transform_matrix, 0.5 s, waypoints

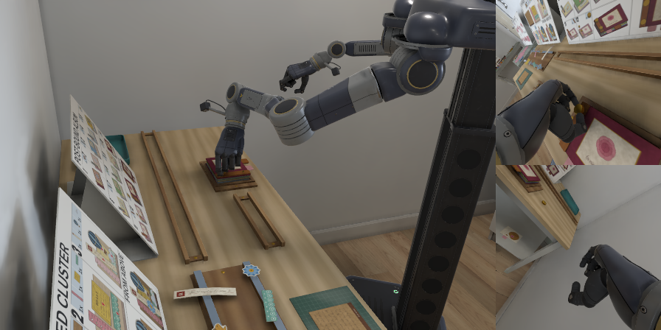R 437 -396 141, 33 -17 -93, 83 53 20, 20, tips 16 23 106, 17 72 107, 6 44 74, -10 40 66, -21 39 59. L 544 147 38, 1 0 -100, 1 -100 0, 8, tips 17 -30 107, 18 -62 108, 6 -45 63, -10 -43 56, -22 -42 51. Base. Camera 235 1258 639, 19 -88 -44, -97 -23 4
right matrix: -0.454 0.827 0.332 0.437 0.833 0.526 -0.171 -0.396 -0.316 0.199 -0.928 0.141; gripper: 0.020; thumb: 0.016 0.023 0.106; index: 0.017 0.072 0.107; middle: 0.006 0.044 0.074; ring: -0.010 0.040 0.066; little: -0.021 0.039 0.059
left matrix: 1.000 0.009 0.011 0.544 0.009 -1.000 -0.004 0.147 0.011 0.004 -1.000 0.038; gripper: 0.008; thumb: 0.017 -0.030 0.107; index: 0.018 -0.062 0.108; middle: 0.006 -0.045 0.063; ring: -0.010 -0.043 0.056; little: -0.022 -0.042 0.051
base: 0.000 0.000 0.000

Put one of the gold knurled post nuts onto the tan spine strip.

right matrix: -0.455 0.827 0.331 0.437 0.832 0.527 -0.172 -0.396 -0.317 0.198 -0.928 0.141; gripper: 0.019; index: 0.016 0.072 0.107; little: -0.021 0.039 0.060
left matrix: 1.000 0.009 0.011 0.545 0.009 -1.000 -0.004 0.147 0.011 0.004 -1.000 0.033; gripper: 0.000; thumb: 0.017 -0.032 0.105; index: 0.019 -0.056 0.105; middle: 0.006 -0.044 0.063; ring: -0.011 -0.043 0.056
